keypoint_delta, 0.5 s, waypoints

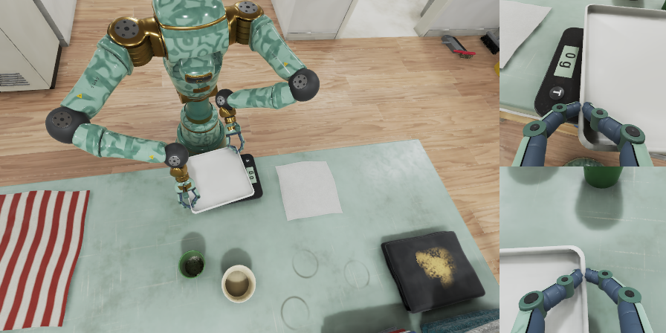R -95 727 216, 20 82 -54, -94 0 -35, 0, tips 0 -4 94, 0 4 95. L 40 729 412, 28 61 -74, -94 0 -35, 0, tips 0 3 95, 0 -5 95. Camera 782, 10 89 44, 99 -11 0

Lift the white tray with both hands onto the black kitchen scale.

R501510501505499502497499499t500529470i500464448 L502509501499500501499500501t500470469i500536450
